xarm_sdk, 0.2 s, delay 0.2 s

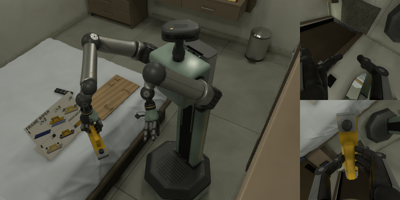R 562 -118 495, -1 -1 -100, -97 23 1, 20, tips 0 -20 144, 23 18 146, 0 18 147, -23 18 146. L 313 112 461, 24 55 -80, -76 -40 -51, 36, tips 0 28 145, 23 -101 131, 0 -26 146, -23 -102 129. Base. Camera 873 803 1648, -42 -55 -72, -77 64 -3
right.set_servo_cartesian([562.4, -118.2, 494.8, 179.6, -0.4, -103.3])
right.set_gripper_position(135)
right.move_thumb(0.0, -19.5, 144.5)
right.move_index(23.0, 18.3, 146.1)
right.move_middle(0.0, 18.2, 146.5)
right.move_ring(-23.0, 18.2, 146.4)
left.set_servo_cartesian([312.8, 112.2, 460.9, -147.5, 19.0, -50.3])
left.set_gripper_position(243)
left.move_thumb(0.0, 27.7, 144.9)
left.move_index(23.0, -100.9, 130.8)
left.move_middle(0.0, -26.0, 146.4)
left.move_ring(-23.0, -102.3, 129.4)
base.move(0.0, 0.0, 0.0)

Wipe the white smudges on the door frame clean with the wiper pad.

right.set_servo_cartesian([561.6, -118.4, 496.2, 179.7, -0.3, -103.3])
right.set_gripper_position(37)
right.move_thumb(0.0, 4.0, 134.0)
right.move_index(23.0, 4.7, 141.3)
right.move_middle(0.0, 3.6, 140.9)
right.move_ring(-23.0, 3.5, 140.5)
left.set_servo_cartesian([312.0, 111.9, 461.3, -147.5, 19.0, -50.3])
left.set_gripper_position(244)
left.move_thumb(0.0, 27.8, 144.9)
left.move_index(23.0, -103.2, 128.5)
left.move_middle(0.0, -25.9, 146.4)
base.move(-0.5, 29.9, 14.0)
